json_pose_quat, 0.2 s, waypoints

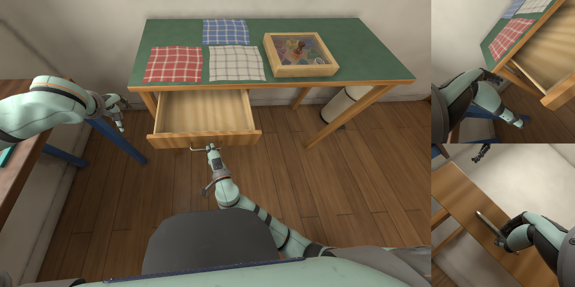R 434 -13 710, 75 14 -64, 63 12 77, 0, tips 14 34 103, 18 49 104, 3 45 104. L 501 252 857, -1 0 -100, -100 0 1, 81, tips 13 10 103, 18 -89 104, 3 -90 105. Base. Head -5 50. Camera 186 -5 1255, 45 -6 -89, -9 -100 2
{"right": {"position": [0.434, -0.013, 0.710], "rotation": [0.270, 0.578, 0.697, 0.327], "gripper": 0.000, "thumb": [0.014, 0.034, 0.103], "index": [0.018, 0.049, 0.104], "middle": [0.003, 0.045, 0.104]}, "left": {"position": [0.501, 0.252, 0.857], "rotation": [0.004, 0.707, -0.707, -0.001], "gripper": 0.081, "thumb": [0.013, 0.010, 0.103], "index": [0.018, -0.089, 0.104], "middle": [0.003, -0.090, 0.105]}, "base": [0.000, 0.000, 0.000], "head": [-0.088, 0.872]}

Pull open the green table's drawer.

{"right": {"position": [0.433, -0.013, 0.711], "gripper": 0.002, "thumb": [0.014, 0.033, 0.103], "index": [0.018, 0.051, 0.104], "middle": [0.004, 0.046, 0.104]}, "left": {"position": [0.501, 0.252, 0.858]}}
